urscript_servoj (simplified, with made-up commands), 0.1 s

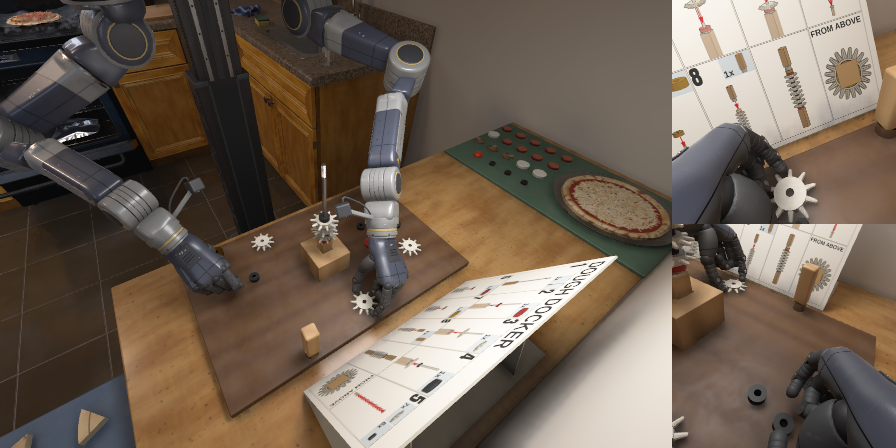R joints 80 60 -109 102 63 -37 27, 458 -200 37, -5 40 -91, 99 13 0, 20, tips 17 22 106, 17 71 108, 6 44 74, -10 40 66, -22 39 60. L joints 17 74 -108 57 64 -26 66, 653 5 31, -1 -41 -91, -100 3 0, 31, tips 15 -15 124, 15 -78 125, 6 -44 74, -10 -40 66, -21 -39 60. Torso joints 587. Base. Camera 878 -225 584, -57 39 -72, 55 84 2
right: servoj([1.3977, 1.0538, -1.9089, 1.7735, 1.1022, -0.6383, 0.4659])
right: rq_move(202)
right: set_thumb([0.017, 0.022, 0.106])
right: set_index([0.017, 0.071, 0.108])
right: set_middle([0.006, 0.044, 0.074])
right: set_ring([-0.010, 0.040, 0.066])
right: set_little([-0.022, 0.039, 0.060])
left: servoj([0.2902, 1.2965, -1.8822, 0.9892, 1.1247, -0.4480, 1.1543])
left: rq_move(173)
left: set_thumb([0.015, -0.015, 0.124])
left: set_index([0.015, -0.078, 0.125])
left: set_middle([0.006, -0.044, 0.074])
left: set_ring([-0.010, -0.040, 0.066])
left: set_little([-0.021, -0.039, 0.060])
set_torso([0.587])
set_base([0.000, 0.000, 0.0000])

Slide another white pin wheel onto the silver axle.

right: servoj([1.3968, 1.0539, -1.9084, 1.7723, 1.1031, -0.6383, 0.4655])
right: set_thumb([0.016, 0.022, 0.106])
right: set_middle([0.007, 0.044, 0.074])
right: set_ring([-0.010, 0.041, 0.065])
right: set_little([-0.021, 0.039, 0.059])
left: servoj([0.2871, 1.2925, -1.8820, 0.9830, 1.1248, -0.4450, 1.1519])
left: rq_move(213)
left: set_thumb([0.015, -0.020, 0.124])
left: set_index([0.015, -0.074, 0.125])
set_base([0.000, 0.000, -0.0001])
